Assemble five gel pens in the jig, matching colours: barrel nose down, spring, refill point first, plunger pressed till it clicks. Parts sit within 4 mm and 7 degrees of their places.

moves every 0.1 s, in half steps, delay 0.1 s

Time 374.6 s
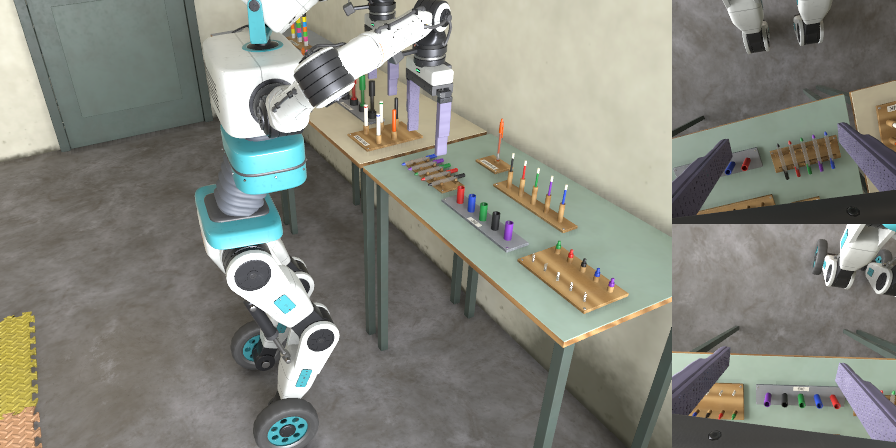C533 R542645556500600500468500595128e490588503 L523642638500600500468500595128e486587702

hold
B500500496
B500500486
B500500473
L500500498 B500500460
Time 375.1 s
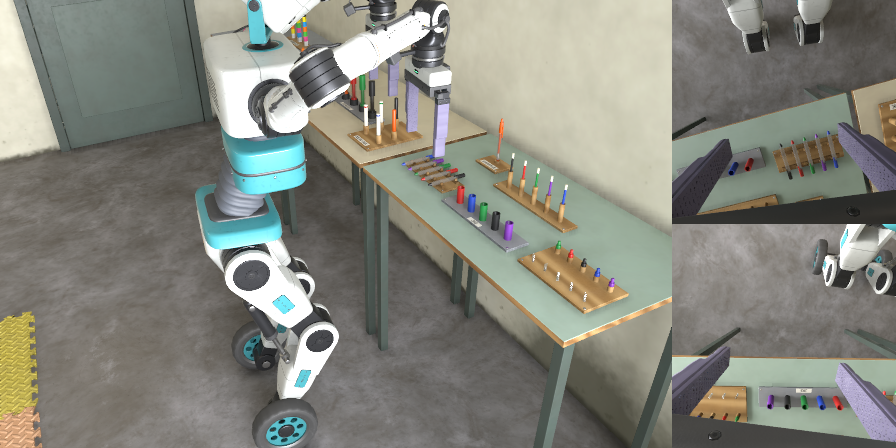C533 R538645550500600500474500596128e485588501 L524642633500600500474500596128e489587700

R498500498 B500500448
R498500498 L500500498 B500500439
B500500433
R500500498 B500500428
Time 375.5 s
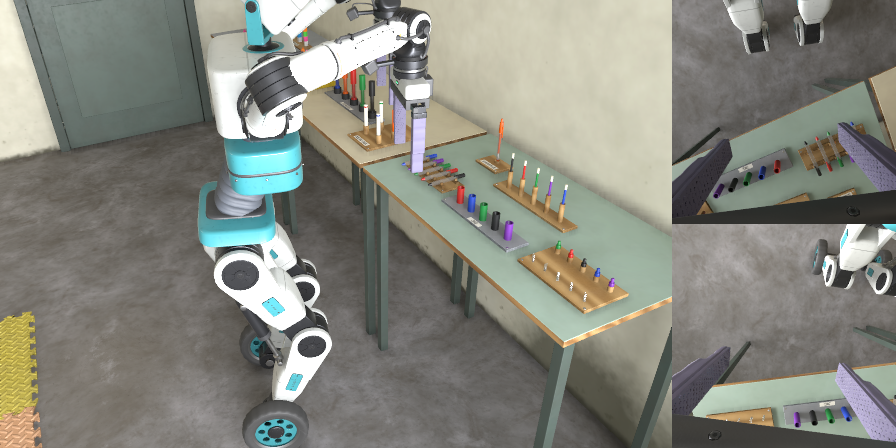C533 R526645533500600500490500599128e463588493 L526642618500600500490500599128e503587688

B500500426
B500500427
B500500431
L500500500 B500500437
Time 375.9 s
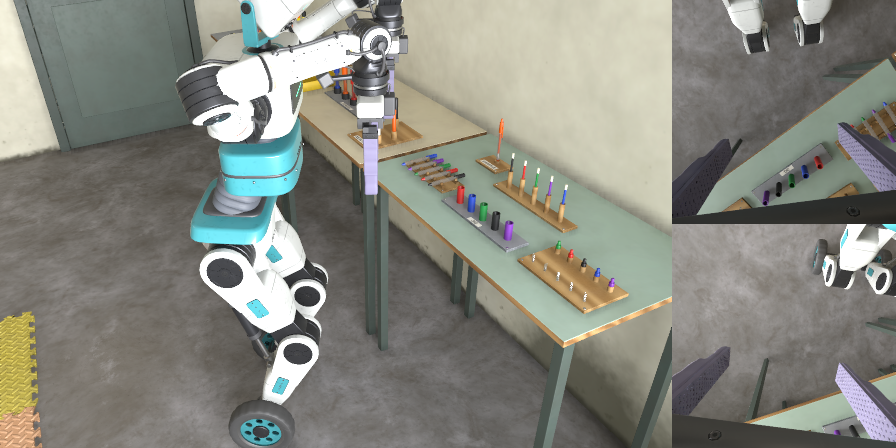C533 R502645513500600500515500599128e435589489 L523642595500600500514500599128e517587671

B500500445
B500500455
B500500467
R502500502 B500500481
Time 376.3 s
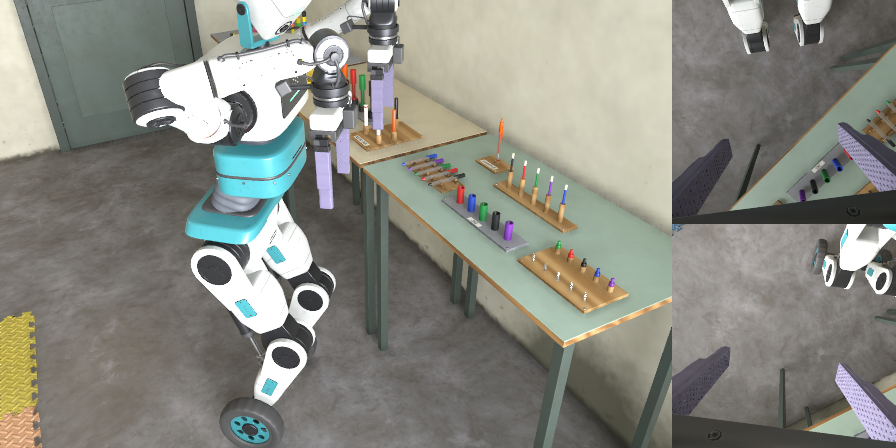C533 R489645505500600500527500596128e417589490 L519642583500600500527500596128e524587658

L502500502 B502500494
R502500502 B512500500
L502500502 B526500501
B536500500
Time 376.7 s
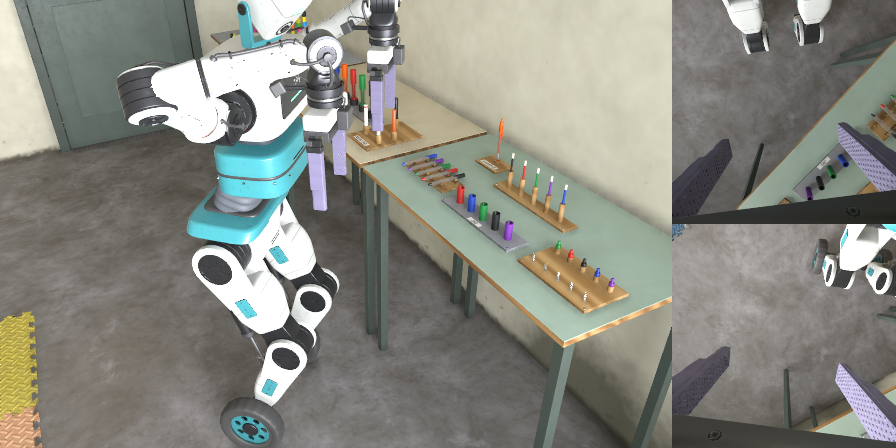C533 R493644504501600500527500596128e421588489 L524641582501600500527500596128e530587656

B535500500
B522500499
hold
hold
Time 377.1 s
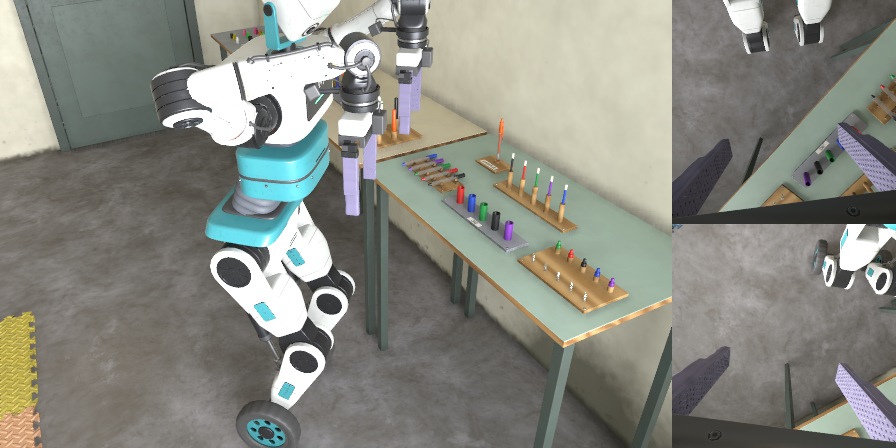C533 R504645500500600500527500596128e431588486 L535642579500600500527500596128e540587653

hold
hold
hold
hold
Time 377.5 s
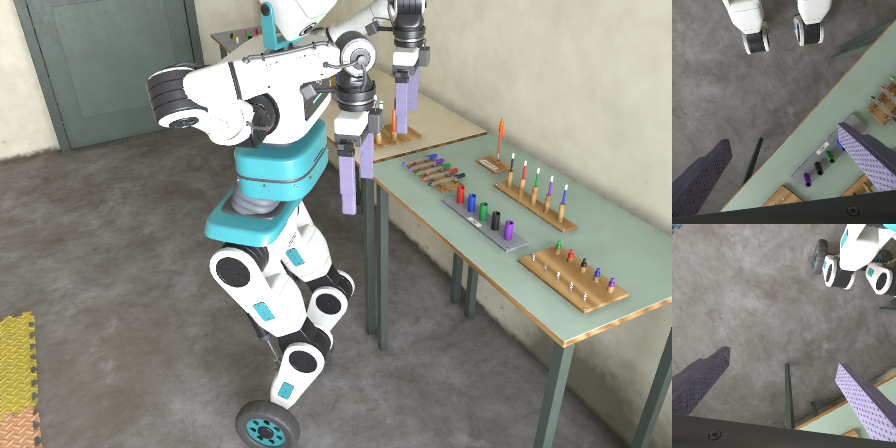C533 R503645501500600500527500596128e430588486 L534642579500600500527500596128e539587653

hold
L508514522500486500460
L517530546500470502460
L527546574498452504460
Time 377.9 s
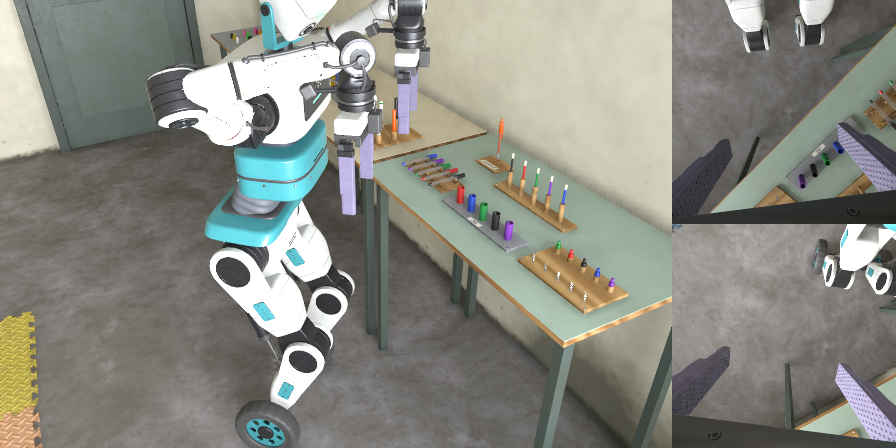C533 R503645501500600500527500596128e430588486 L536645584500600500517500599116e541588658

L535558592498438504460
L537564601500428506460e507522608
L537566601502424506460e499522604
L535564600502424506460e493526600
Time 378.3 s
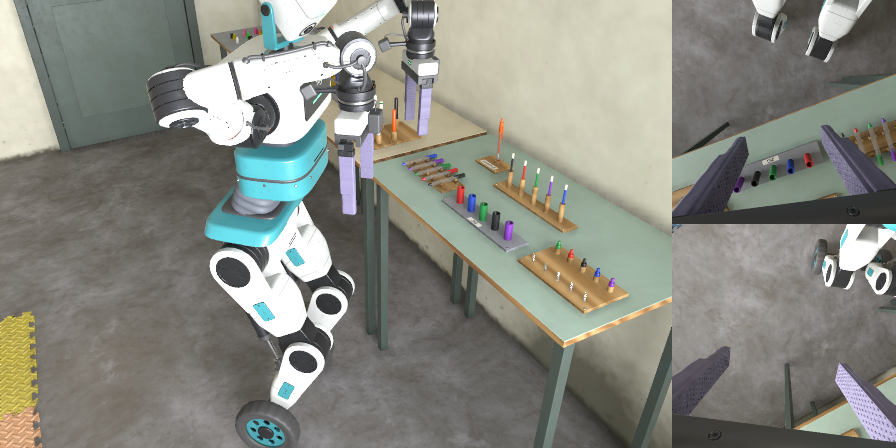C533 R503645501500600500527500596128e430588486 L544660608496600498458500591065e543593682

L535562596502424506460e487530594
L535558592502424506472e481530586
L533556588504424506500
L531554584506424508500
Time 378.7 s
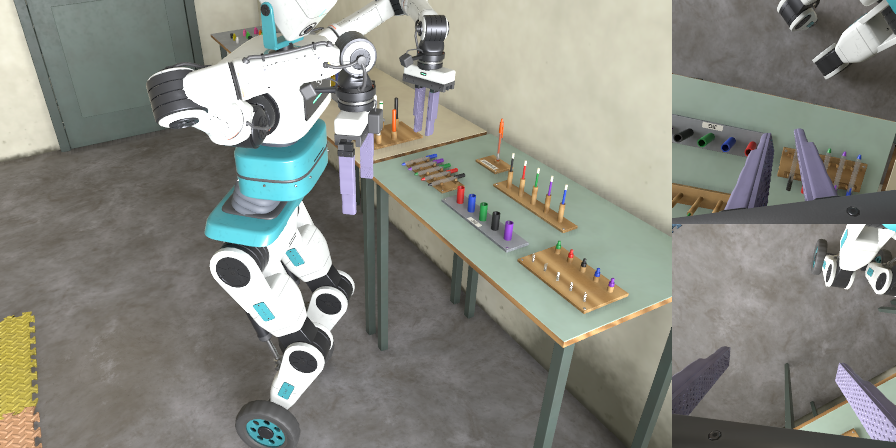C533 R503645501500600500527500596128e430588486 L552673628493600496415496553026e539600701

L531552580506424508500
L529548576506424506500
L525546574506424506500e473526550
L525544568506424508500e473520544
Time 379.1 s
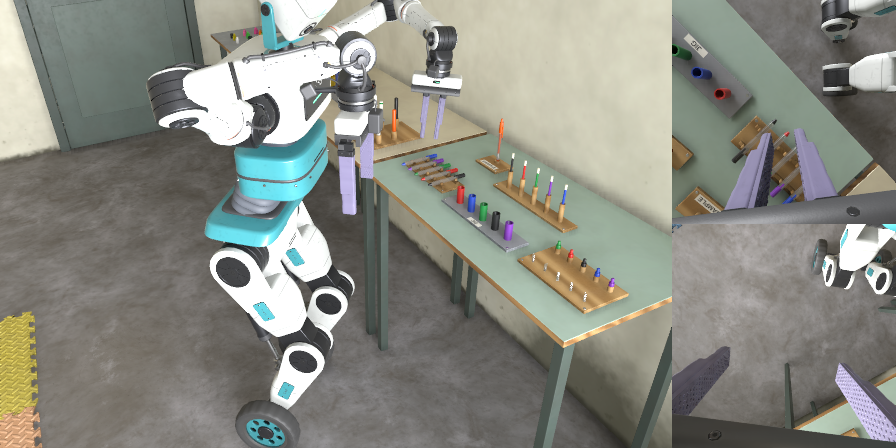C533 R503645501500600500527500596128e430588486 L557683643489599495401490504026e534607714

L525540564508424508500
L523538560510424508500
L521536556510424508500
L521534552508424508500
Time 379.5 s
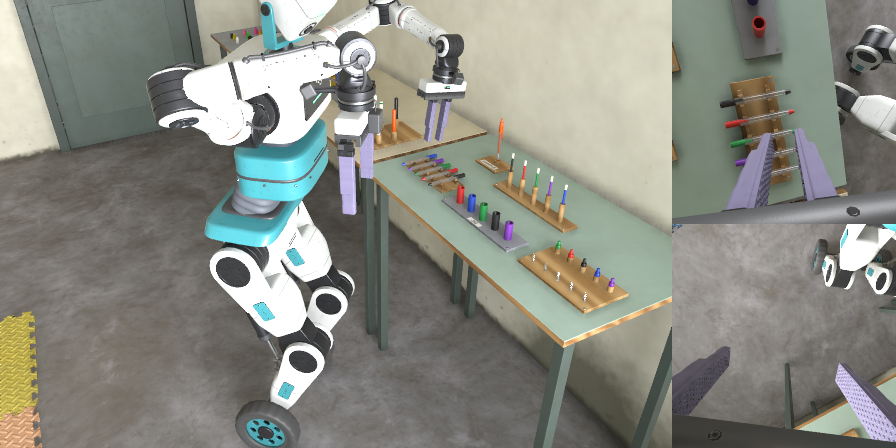C533 R503645501500600500527500596128e430588486 L562692656486599494416485448026e529612721

L519532546510424510500
L515530542510424510500
L515526538512426510500
L514522536512426510500
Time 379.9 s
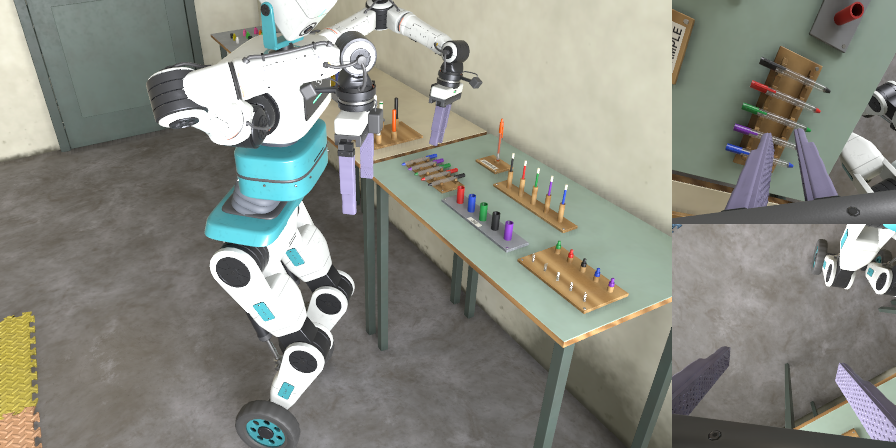C533 R503645501500600500527500596128e430588486 L566699667482598492466486407026e527616724

L512520532512424510500
L510520526514424510500e496522508
L508518522514426510500
L508524524512434510500
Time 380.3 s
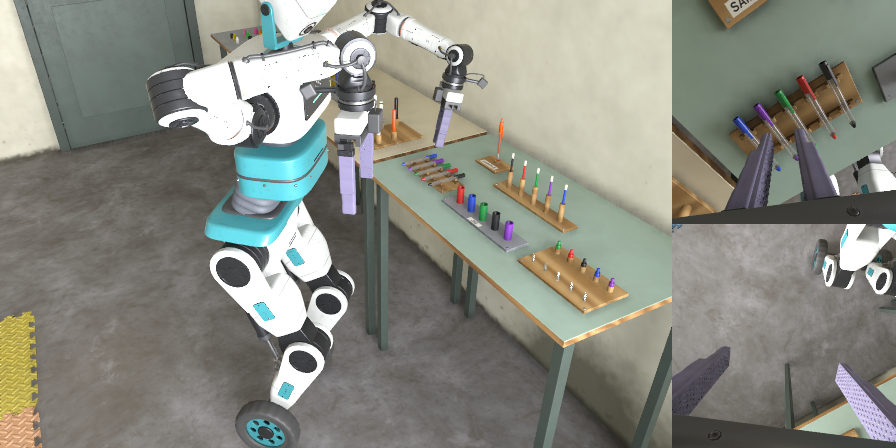C533 R503645501500600500527500596128e430588486 L568703672479597490516494402026e526620726

L508534524510444508500
L508558520508466506500
L506576514
L504566508
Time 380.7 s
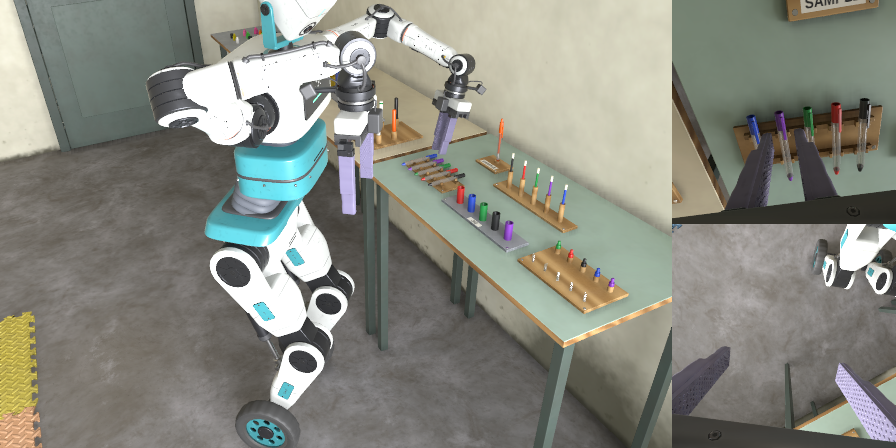C533 R503645501500600500527500596128e430588486 L569714676477597490543501410026e528623724

L502544502
L500520500e498512502
L500506500
hold
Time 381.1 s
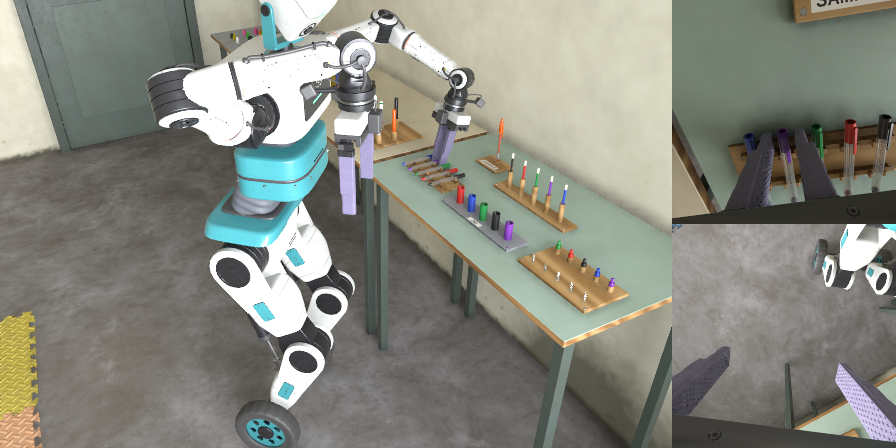C533 R503645501500600500527500596128e430589487 L570721676478597490542500409026e529626724

hold
L500500500500500500482
hold
hold
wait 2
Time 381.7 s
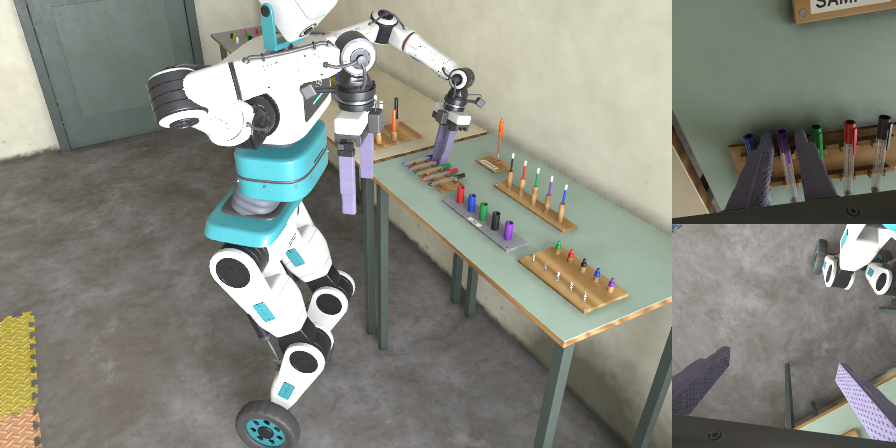C533 R503645501500600500527500596128e430588487 L570720676478597490542500409011e529626724

hold
L500496500
L500476500498500498497
L502450496496504494500
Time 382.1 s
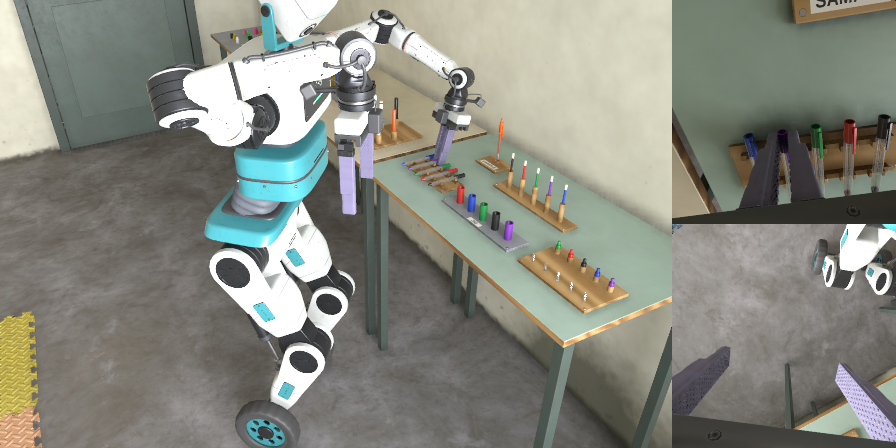C533 R503645501500600500527500596128e430588487 L570717676479597489542499409011e528625725

L510424476488518484500
L517408454480532472500
L525414430473540462500
L531428412469546456500
